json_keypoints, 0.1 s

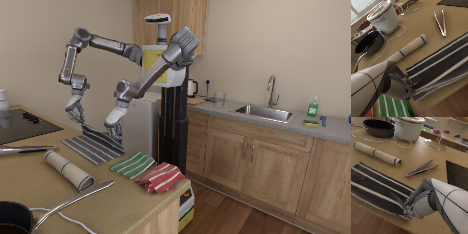R 629 -109 1018, -29 27 -92, 95 -2 -31, 0, tips 17 44 135, 25 54 136, 7 54 136, -11 51 131. L 637 234 1018, -31 -6 -95, -95 1 31, 0, tips 18 -45 135, 27 -55 136, 6 -54 136, -11 -52 132. Base. Camera 1223 1022 1400, -77 -58 -28, -61 79 4
{"right": {"points": [663.6, -141.6, 1128.4, 619.3, -108.5, 1021.4, 638.3, -108.8, 1015.3], "thumb": [17.3, 43.9, 135.3], "index": [25.4, 54.3, 135.8], "middle": [7.4, 54.2, 135.8], "ring": [-11.4, 51.4, 131.2]}, "left": {"points": [673.3, 240.6, 1131.8, 627.1, 234.0, 1020.8, 646.2, 233.9, 1014.7], "thumb": [17.6, -45.4, 135.2], "index": [26.8, -55.2, 136.1], "middle": [6.4, -53.7, 136.0], "ring": [-11.2, -51.5, 131.7]}, "base": [0.0, 0.0, 0.000]}

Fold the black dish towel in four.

{"right": {"points": [693.9, -148.5, 1119.0, 644.3, -114.8, 1014.6, 663.5, -115.2, 1007.3], "thumb": [19.1, 61.9, 128.8], "index": [22.6, 43.1, 131.0], "middle": [6.5, 49.0, 133.5]}, "left": {"points": [710.8, 232.0, 1123.4, 658.9, 227.0, 1014.8, 677.6, 226.5, 1007.7], "thumb": [19.5, -64.4, 128.5], "index": [22.9, -43.5, 131.1], "middle": [6.3, -48.9, 133.2]}, "base": [0.0, -0.2, 0.000]}
